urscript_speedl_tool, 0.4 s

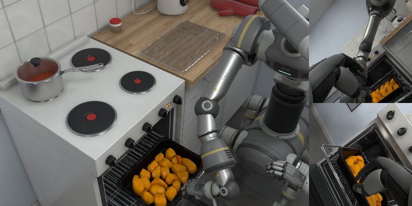R 128 1172 755, -22 93 28, -92 -29 26, 8, tips 13 29 104, 17 49 105, 4 50 105, -10 49 102, -23 51 92. L 420 992 741, -59 67 45, 53 74 -40, 36, tips 13 -15 105, 18 -64 106, 3 -63 105, -10 -64 102, -23 -66 92. Camera 1817, 0 67 75, 100 0 0

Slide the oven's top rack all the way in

speedl(in_tool([-0.074, -0.100, 0.142, 0.03, 0.16, 0.58]), a=5) # right
rq_move(255) # right
set_thumb([0.002, 0.026, -0.010]) # right
set_index([0.000, -0.012, -0.004]) # right
set_middle([0.000, -0.005, -0.003]) # right
set_ring([0.000, 0.000, 0.000]) # right
set_little([0.000, 0.000, 0.000]) # right
speedl(in_tool([-0.019, 0.014, -0.094, 0.00, 0.00, 0.00]), a=5) # left
rq_move(142) # left
set_thumb([0.000, 0.000, 0.000]) # left
set_index([0.000, 0.000, 0.000]) # left
set_middle([0.000, 0.000, 0.000]) # left
set_ring([0.000, 0.000, 0.000]) # left
set_little([0.000, 0.000, 0.000]) # left
